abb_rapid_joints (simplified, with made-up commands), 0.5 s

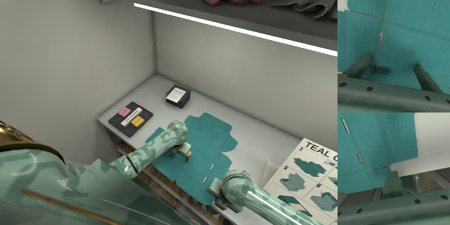R joints 40 25 -88 100 67 -93 115, 285 -68 887, 3 3 -100, -12 -99 -3, 0. L joints 10 6 -22 86 41 -104 48, 387 161 865, 9 -1 -100, -11 -99 0, 99. Torso joints 517. Base. Camera 84 37 1551, 56 32 -76, 50 -87 0
T_ROB_R: MoveAbsJ [40.0,24.6,-88.4,100.2,66.8,-92.9,114.7], v10, fine, tool0;
T_ROB_R: g_MoveTo 0.0;
T_ROB_L: MoveAbsJ [9.7,6.4,-22.1,85.8,40.5,-104.2,47.9], v10, fine, tool0;
T_ROB_L: g_MoveTo 99.3;
Set_torso [517.2];
Set_base [0.0,0.0,0.0];

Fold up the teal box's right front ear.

T_ROB_R: MoveAbsJ [37.8,24.4,-89.3,95.9,64.8,-89.8,111.7], v80, fine, tool0;
T_ROB_R: g_MoveTo 0.4;
T_ROB_L: MoveAbsJ [9.9,6.7,-22.4,83.9,40.4,-101.8,46.8], v20, fine, tool0;
T_ROB_L: g_MoveTo 99.7;
Set_torso [516.0];
